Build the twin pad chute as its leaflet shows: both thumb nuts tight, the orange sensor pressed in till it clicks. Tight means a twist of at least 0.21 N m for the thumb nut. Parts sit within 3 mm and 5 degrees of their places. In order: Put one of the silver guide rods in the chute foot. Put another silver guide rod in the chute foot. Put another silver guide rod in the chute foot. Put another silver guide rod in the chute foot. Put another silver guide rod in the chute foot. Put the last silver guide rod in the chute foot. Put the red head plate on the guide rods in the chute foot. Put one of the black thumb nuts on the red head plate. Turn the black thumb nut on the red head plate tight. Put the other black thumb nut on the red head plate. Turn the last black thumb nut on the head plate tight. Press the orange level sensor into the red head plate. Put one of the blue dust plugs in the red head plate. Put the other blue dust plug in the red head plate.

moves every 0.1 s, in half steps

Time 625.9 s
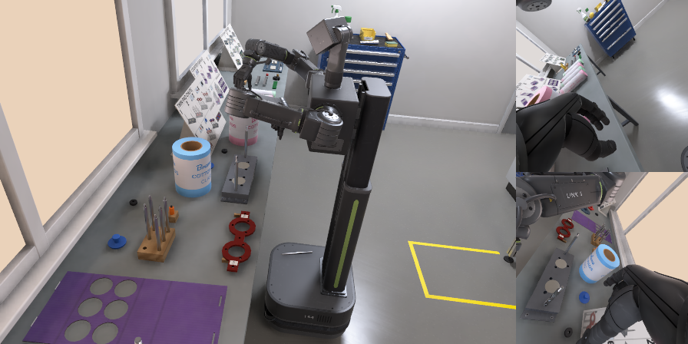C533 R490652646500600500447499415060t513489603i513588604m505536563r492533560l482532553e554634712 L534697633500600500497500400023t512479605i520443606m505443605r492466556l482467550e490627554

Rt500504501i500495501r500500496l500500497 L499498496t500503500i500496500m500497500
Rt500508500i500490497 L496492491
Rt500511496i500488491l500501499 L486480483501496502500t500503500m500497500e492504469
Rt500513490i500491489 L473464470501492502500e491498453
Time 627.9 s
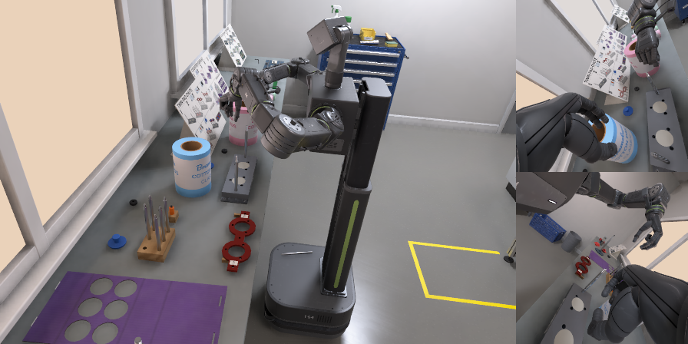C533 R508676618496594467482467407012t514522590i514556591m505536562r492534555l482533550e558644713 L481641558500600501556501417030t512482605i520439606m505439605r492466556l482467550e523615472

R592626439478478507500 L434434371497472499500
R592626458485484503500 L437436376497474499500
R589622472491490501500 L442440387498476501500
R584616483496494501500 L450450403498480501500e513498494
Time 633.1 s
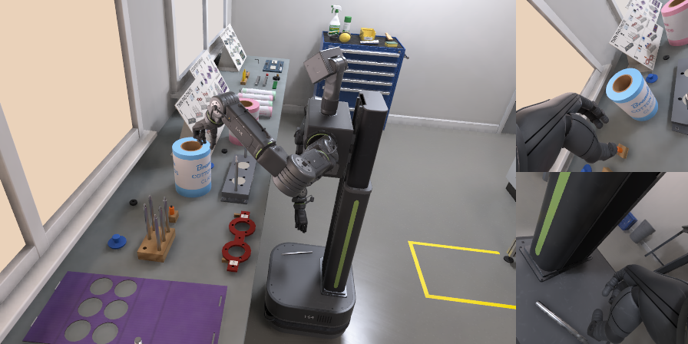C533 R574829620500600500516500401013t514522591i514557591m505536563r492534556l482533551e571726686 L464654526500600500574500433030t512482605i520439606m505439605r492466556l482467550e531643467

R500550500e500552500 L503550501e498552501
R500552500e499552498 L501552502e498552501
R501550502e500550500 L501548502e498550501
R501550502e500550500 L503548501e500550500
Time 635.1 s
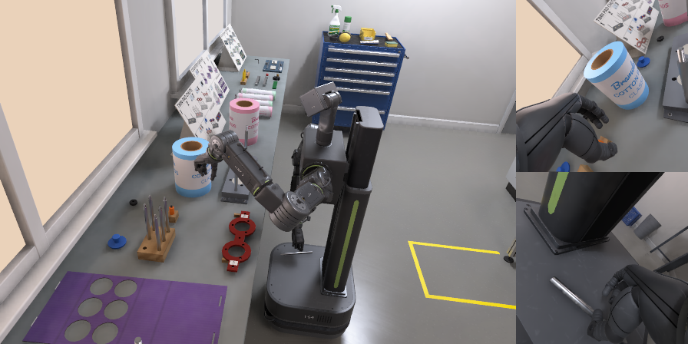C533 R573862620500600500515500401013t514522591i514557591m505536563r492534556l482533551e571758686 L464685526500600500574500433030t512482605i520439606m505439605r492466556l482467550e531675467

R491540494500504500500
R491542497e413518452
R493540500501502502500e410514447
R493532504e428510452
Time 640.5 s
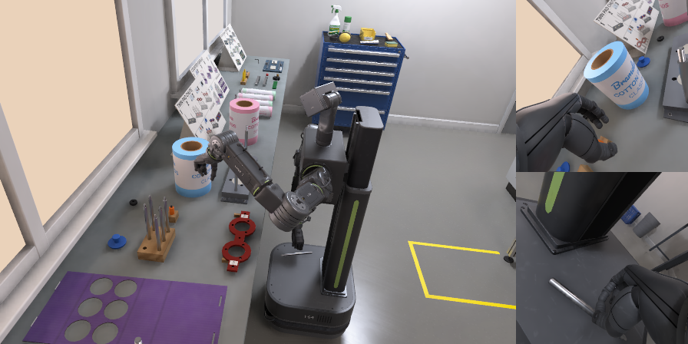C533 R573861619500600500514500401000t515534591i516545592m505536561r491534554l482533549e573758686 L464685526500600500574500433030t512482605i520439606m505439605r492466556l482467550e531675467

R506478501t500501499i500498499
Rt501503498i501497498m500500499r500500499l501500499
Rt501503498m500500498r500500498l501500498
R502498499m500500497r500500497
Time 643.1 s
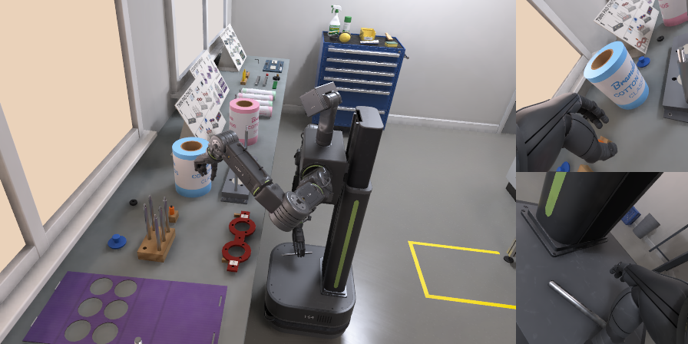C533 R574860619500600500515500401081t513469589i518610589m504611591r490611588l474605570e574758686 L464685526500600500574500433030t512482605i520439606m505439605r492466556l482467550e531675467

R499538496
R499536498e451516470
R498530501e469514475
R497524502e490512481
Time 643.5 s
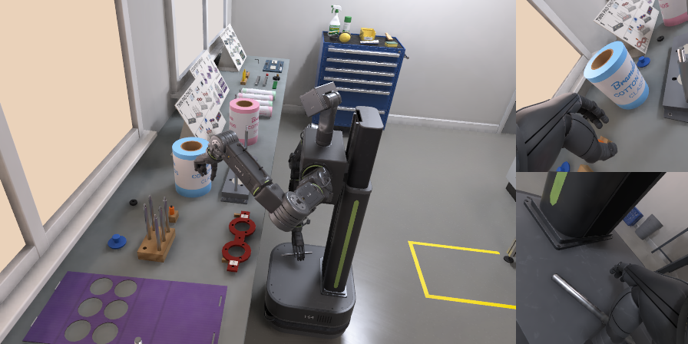C533 R573866618500600500517500401081t513469589i518610589m504611591r490611588l474605570e566761681 L464685526500600500574500433030t512482605i520439606m505439605r492466556l482467550e531675467

R499516503e504508488
R500508500e506504494
Re503502498
Rt499501502i500499502m500498502r500497502l501498502
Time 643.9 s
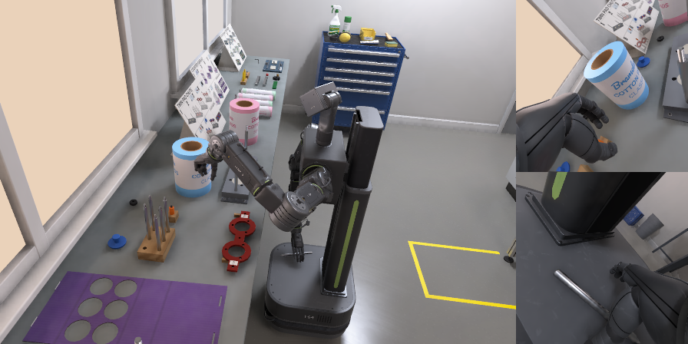C533 R573868619500600500517500401081t513469589i518610589m504611591r490611588l474605570e567762680 L464685526500600500574500433030t512482605i520439606m505439605r492466556l482467550e531675467

Rt499507506i500493506m500492506r500492506l502494507
Rt500511509i500488509m500488509r500487509l502491510
Rt500510508i500488509m500488509r500488509l502491509
Rt500507505i500489508m500488508r500488508l501489509
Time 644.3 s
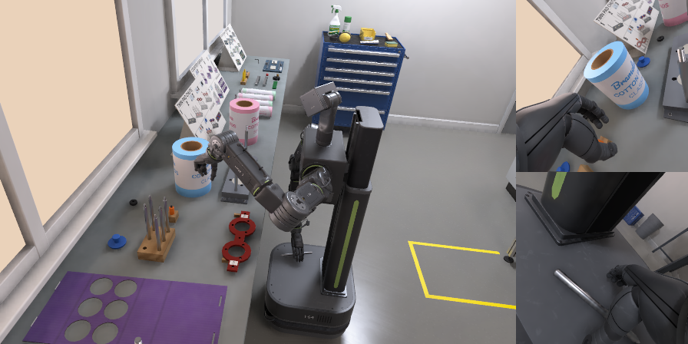C533 R573868619500600500517500401081t513478597i518600598m504600599r490600596l476597579e567762680 L464685526500600500574500433030t512482605i520439606m505439605r492466556l482467550e531675467

Rt500504502i500489507m500488506r500488506l501490508
Rt500504502i500486506m500487504r500487504l500491506
Rt500506503i500485504m500488502r500488502l500490506
Rt500508504m500489501r500489500l500491505
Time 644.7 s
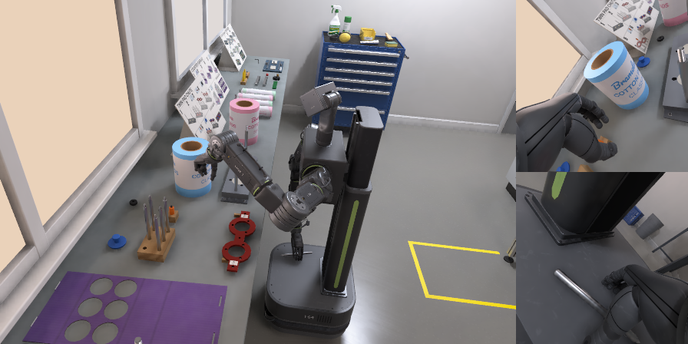C533 R573868619500600500517500401081t513484601i517584606m504585605r490585602l477584588e567762680 L464685526500600500574500433030t512482605i520439606m505439605r492466556l482467550e531675467

Rt500508503i500490500m500488500r500489500l500489504
Rt500511503i500491500m500488500r500489500l500489502
Rt500511501i500491499m500488499r500488500l500490501
Rt500511501i500490500m500488500r500488500l500489500
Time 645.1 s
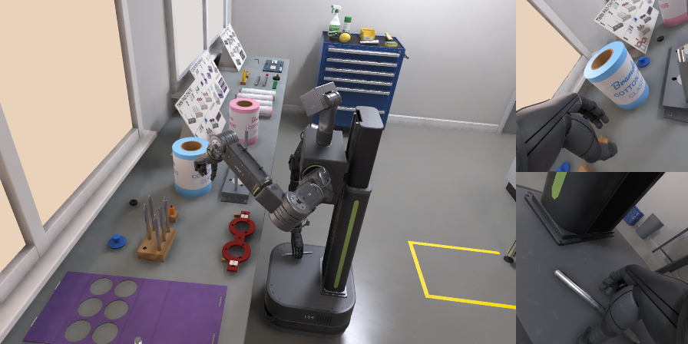C533 R573868619500600500517500401063t513496605i517572606m504571605r490571602l477570592e567762680 L464685526500600500574500433030t512482605i520439606m505439605r492466556l482467550e531675467

Rt500511500i500490500m500488500r500488500l500493500
Rt500511500i500488500m500490500r500495500l500494500
Rt500510500i500495500m500495500r500495500l500495500
Rt500511500i500494500m500497500
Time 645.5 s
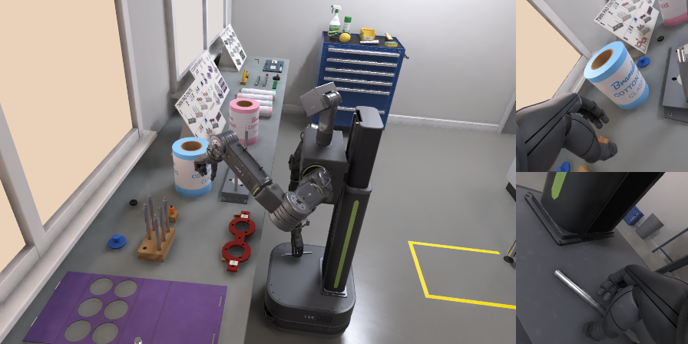C533 R573868619500600500517500401038t512509605i517560606m504559605r490561602l477562592e567762680 L464685526500600500574500433030t512482605i520439606m505439605r492466556l482467550e531675467

Rt500511500
Rt500502500i500496500
Rt500501500i500498500
Rt500501499i500499499
Rt501508499i500497499m500499500
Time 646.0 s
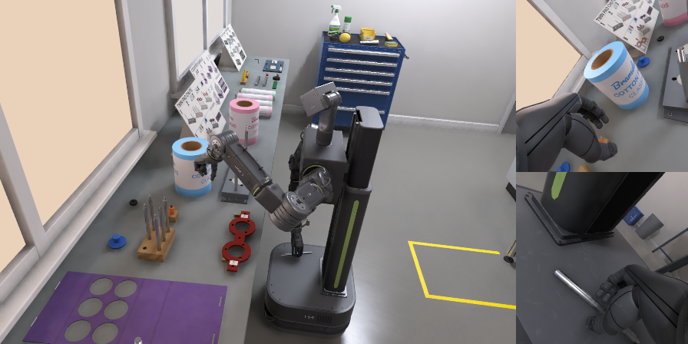C533 R573868619500600500517500401029t512516605i517558606m504557605r490559602l476560592e567762680 L464685526500600500574500433030t512482605i520439606m505439605r492466556l482467550e531675467

Rt500502500i500500499m499500500
Rt500502500i500499500
Ri500501500m500501500
Rt500501500
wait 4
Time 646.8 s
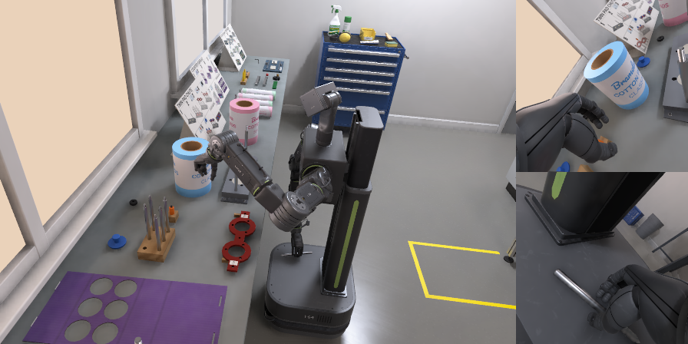C533 R573868619500600500517500401024t513521604i517557605m504558605r490559602l476560592e567762680 L464685526500600500574500433030t512482605i520439606m505439605r492466556l482467550e531675467

Rt500503500i500497500m500496500r500496500l500496500
Rt500505500i500496500m500495500r500495500l500495500
Rm500495500r500495500l500495500
Rt500504500i500496500m500495500r500494500l501495500
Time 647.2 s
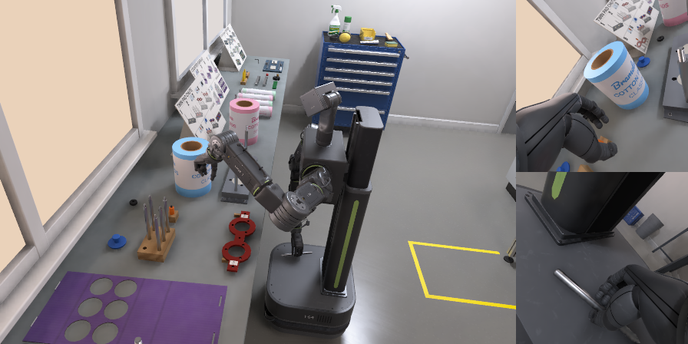C533 R573868619500600500517500401016t513525604i517554605m504553605r490554602l476555592e567762680 L464685526500600500574500433030t512482605i520439606m505439605r492466556l482467550e531675467

Rt500504500i500496500m500495500r500495500l501495500
Rt500504500i500496500m500495500r500494500l500495500
Rt499504500i500496500m500495500r500494500l500495500
Ri500496500m499500500r500494500l500495500
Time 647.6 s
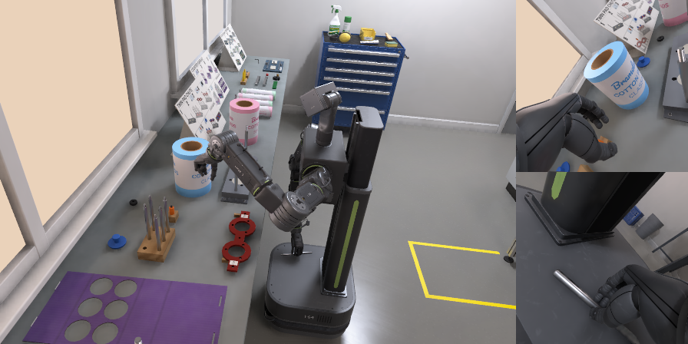C533 R573868618500600500517500401009t513528605i517549605m504549606r490547603l477548592e567762680 L464685526500600500574500433030t512482605i520439606m505439605r492466556l482467550e531675467

Rt500500499i500496500m500501499r500499499l500495500
Rt500504499i500499500m500498499r500498499
Rt501509498i500498499m500496499r500497499
Ri500497498r500499499
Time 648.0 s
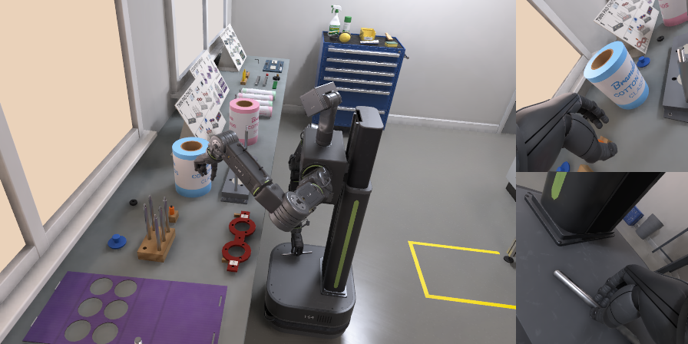C533 R573868618500600500517500401008t513528605i518549605m503548605r489547603l477544592e567762680 L464685526500600500574500433030t512482605i520439606m505439605r492466556l482467550e531675467

Rt501510497i500496498r500498499
Rt501511496
Rt501512496i500496499m501496499r500499500
hold
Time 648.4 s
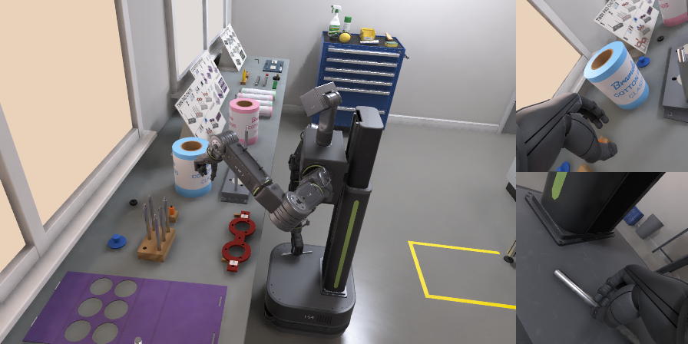C533 R573868619500600500517500401007t513529604i518548605m504548606r489547602l477544592e567762680 L464685526500600500574500433030t512482605i520439606m505439605r492466556l482467550e531675467

hold
R500498500
R502496499
R502490499
R502484499t500510497i499495498m500495498r501497499
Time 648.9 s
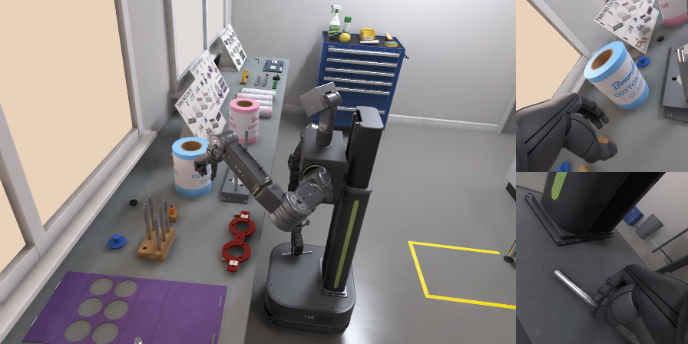C533 R573868619500600500517500401006t513530604i518548605m504548606r489547602l477544592e566761680 L464685526500600500574500433030t512482605i520439606m505439605r492466556l482467550e531675467

R502480499
R502480499t500502499i500499500m500498499r500499500
R501484502t501502500i500499500
R501486502t501503499i500498499
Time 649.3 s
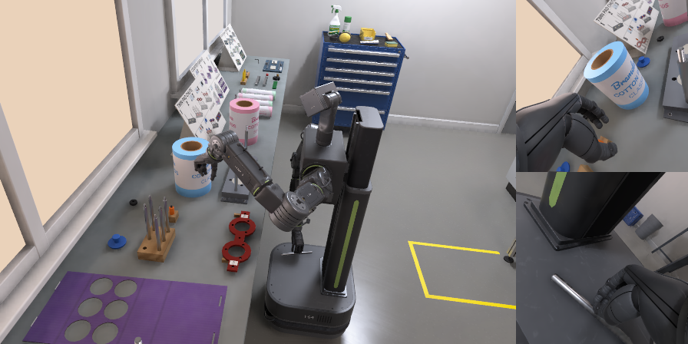C533 R573864619500600500517500401000t513536602i517546605m504544604r490545602l477544592e570760683 L464685526500600500574500433030t512482605i520439606m505439605r492466556l482467550e531675467

Rt500499502i500498501m500497501r500497500
hold
Rt500500502i500497501
R500500500t500501499i500498499m500499499
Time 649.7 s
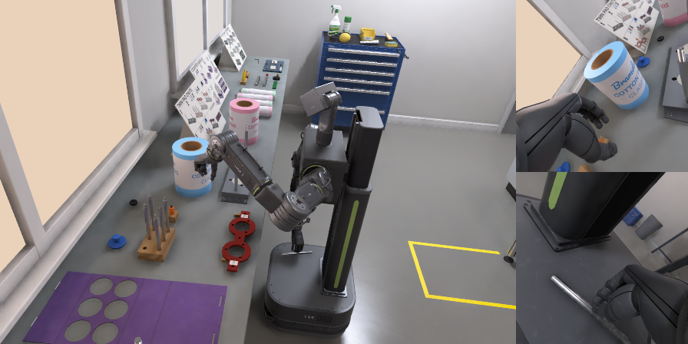C533 R573863619500600500517500401000t513535605i517545606m504542606r490542602l477544592e571759684 L464685526500600500574500433030t512482605i520439606m505439605r492466556l482467550e531675467

Rt501507498i500495498m500498499
Rt501511496i500493497m500497498
Rt500505499i500496499m500498500
hold
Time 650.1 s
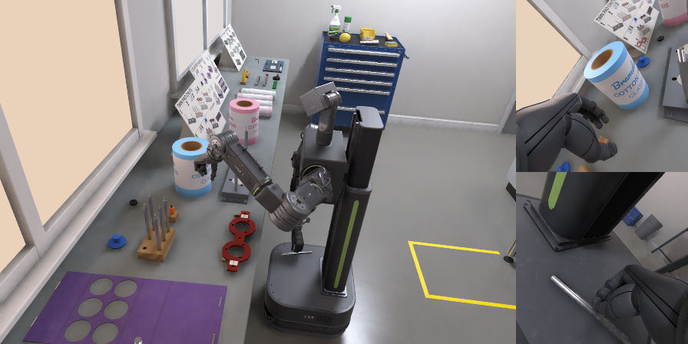C533 R573863619500600500517500401000t513537604i518544606m504542605r490542602l477544592e571759684 L464685526500600500574500433030t512482605i520439606m505439605r492466556l482467550e531675467

Rt500501500i499501500m500498499
Rt500489502i500513503m501493490r501496496l501498499
Rt500474502i499530502m501489475r502487482l506491492
Rt499467501i498536499m501494464r503488465l509485476
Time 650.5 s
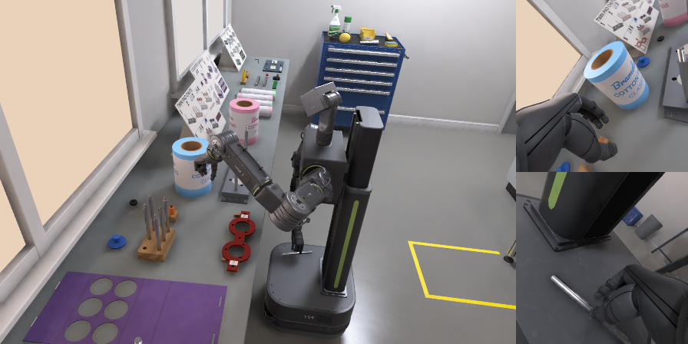C533 R573863619500600500517500401014t513521607i518563609m504532588r491533591l481538587e571759684 L464685526500600500574500433030t512482605i520439606m505439605r492466556l482467550e531675467

Rt500465498i497531496m501501470r501495463l505490465
Rt500475497i495521496r500504473l500498468
Rt501485497r499505488l499504482
Rt500493498i498505498m500502497l499502494
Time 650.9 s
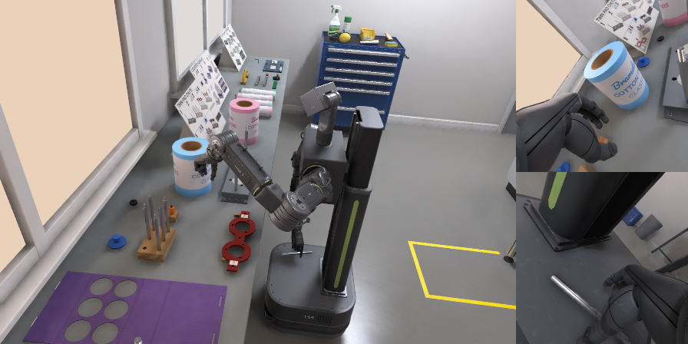C533 R573863619500600500517500401057t513491604i513587605m505535565r492533557l483533552e571759684 L464685526500600500574500433030t512482605i520439606m505439605r492466556l482467550e531675467

Rr500501498l500501498
Rm500501498
R500500500t500507501i500495501
R496502501t500511497i500490496
R493502500500502500500t500513493i500488491
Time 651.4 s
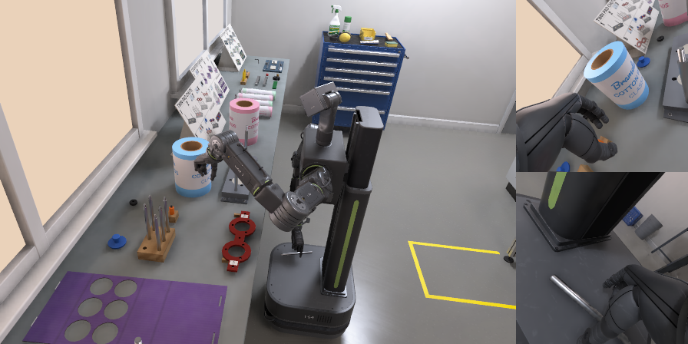C533 R573863619500600500517500401051t513496604i513581606m505537563r492534555l482533550e570759684 L464685526500600500574500433030t512482605i520439606m505439605r492466556l482467550e531675467

R490504499t500512488i500491489
R490502499498504501500t500511489i500492489
R493502500t501512493i501490494
Rt501511497i501490497
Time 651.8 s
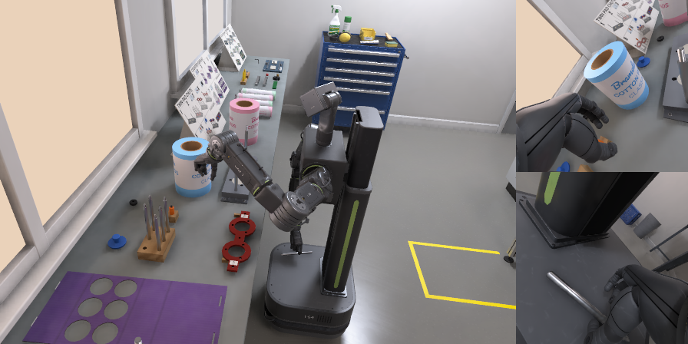C533 R571864619500600500515500401029t513511592i513568593m505537563r492534555l482533550e569760683 L464685526500600500574500433030t512482605i520439606m505439605r492466556l482467550e531675467

R500500500500500500500t501509499i501491499
Rt500503500
Ri501496500
Rt500499500
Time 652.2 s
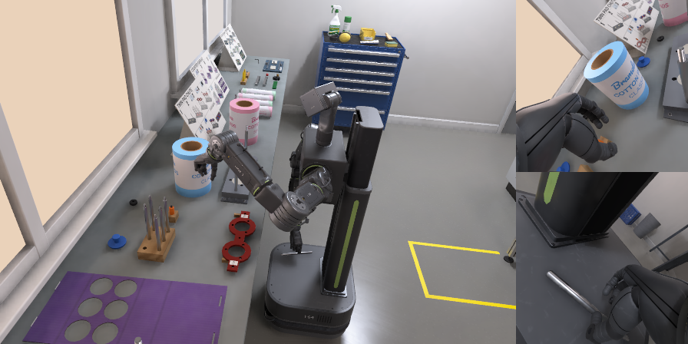C533 R571864619500600500515500401017t514518591i514559592m505537563r492534555l482533550e568760683 L464685526500600500574500433030t512482605i520439606m505439605r492466556l482467550e531675467

Rt500501500
Rt501503500i500499500
R501508502t500503499i500496499m500500499l500500499e503508501 L503506501e500508500
R501520502t500501500i499500500m500500499e503522501 L503520501e500520500
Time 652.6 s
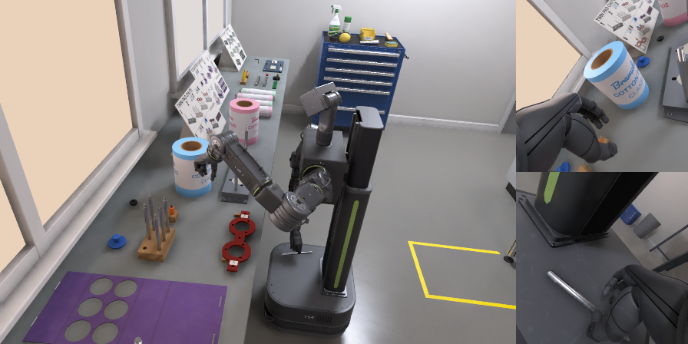C533 R571865619500600500515500401013t514521591i515556591m505537562r492534555l482533550e568760683 L464686526500600500574500433030t512482605i520439606m505439605r492466556l482467550e531675467

R500534500t500501500m500500501e501534502 L503532501e500534500
R500536500t500501500m500500501e500538500 L501534502e498536501
R500526500e500528500 L501524502e498526501
Rl500500501e500512500
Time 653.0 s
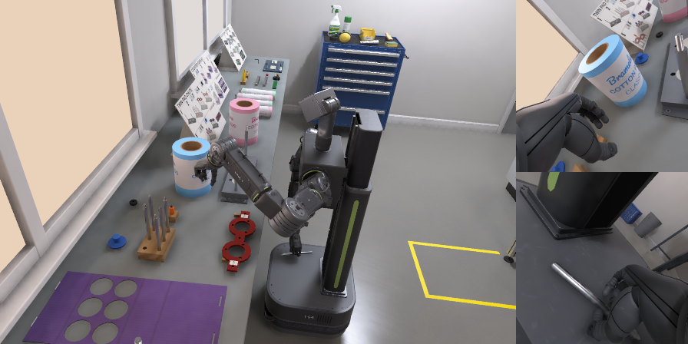C533 R571870619500600500515500401013t514522591i514558592m505537563r492534555l482533550e569765683 L464691526500600500574500433030t512482605i520439606m505439605r492466556l482467550e531681467

hold
hold
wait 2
R501494502e500494500 L503492501
R501486502e500486500 L503484501e500486500
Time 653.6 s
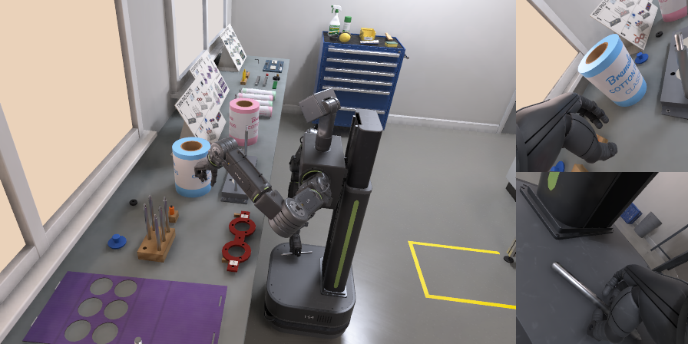C533 R571870619500600500515500401013t514522591i514558592m505537563r492534555l482533550e569766683 L464691526500600500574500433030t512482605i520439606m505439605r492466556l482467550e531681467

R502474499e500474500 L503472501e500474500
R502462499e500464500 L503462501e500464500
R502452499e503454501 L503452501e498454501
R500442500e508446504 L501442502e498446501
